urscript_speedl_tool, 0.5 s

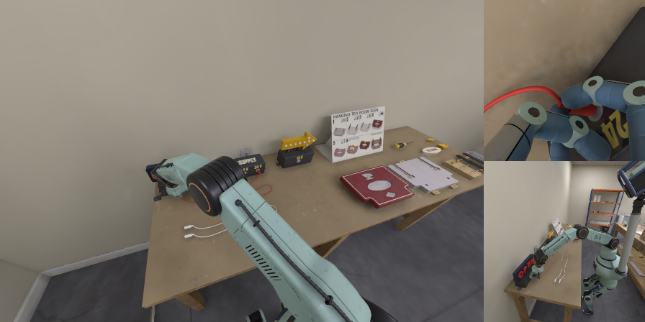R -309 676 498, -8 95 30, -28 -31 91, 15, tips 0 27 97, 10 1 129, -9 0 129. Base. Camera 709, 0 67 74, 100 0 0

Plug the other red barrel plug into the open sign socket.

speedl(in_tool([0.001, 0.006, 0.001, 0.00, 0.00, 0.00]), a=5)
rq_move(224)
set_thumb([0.000, 0.000, 0.004])
set_index([0.006, 0.001, 0.003])
set_middle([-0.006, 0.001, 0.003])
set_base([0.000, 0.000, 0.000])
